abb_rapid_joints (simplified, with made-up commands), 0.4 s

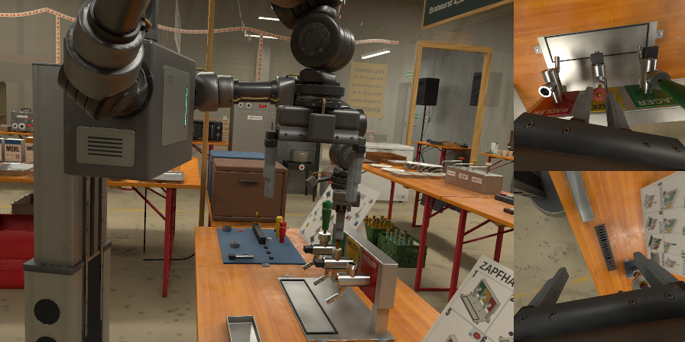R joints 140 47 -134 122 -70 25 -124, 437 -361 1170, 0 0 -100, 99 17 0, 110. L joints 96 16 -112 91 -69 5 159, 541 135 972, 0 0 -100, 10 99 0, 23. Torso joints 826. Base. Camera 409 -989 1287, -8 99 -15, 99 9 7
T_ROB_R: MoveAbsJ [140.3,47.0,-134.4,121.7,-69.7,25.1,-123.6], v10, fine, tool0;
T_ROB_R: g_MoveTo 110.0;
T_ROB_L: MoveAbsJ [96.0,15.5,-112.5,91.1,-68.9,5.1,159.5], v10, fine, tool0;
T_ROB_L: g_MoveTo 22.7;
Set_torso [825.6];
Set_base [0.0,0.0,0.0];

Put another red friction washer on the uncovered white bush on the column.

T_ROB_L: MoveAbsJ [93.7,15.2,-113.1,89.7,-67.8,3.4,158.5], v50, fine, tool0;
T_ROB_L: g_MoveTo 17.3;
Set_base [0.0,0.1,0.0];
